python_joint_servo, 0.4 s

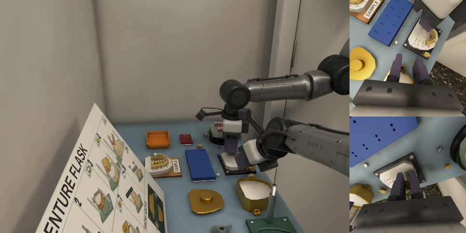R joints 19 -3 -22 69 5 -88 21, 491 -82 48, 0 0 -100, 2 -100 0, 13. L joints 29 30 -76 93 18 -34 23, 447 40 78, 46 -51 -73, -78 -63 -5, 27. Torso joints 498. Base. Camera 474 751 501, 21 -90 -39, -97 -22 -1
right.servo_j([0.336, -0.055, -0.389, 1.206, 0.084, -1.540, 0.359])
right.gripper.move(0.013)
left.servo_j([0.511, 0.523, -1.318, 1.620, 0.321, -0.594, 0.403])
left.gripper.move(0.027)
torso.move(0.498)
base.move(0.000, 0.000, 0.000)

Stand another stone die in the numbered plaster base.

right.servo_j([0.342, -0.058, -0.388, 1.182, 0.085, -1.525, 0.356])
right.gripper.move(0.009)
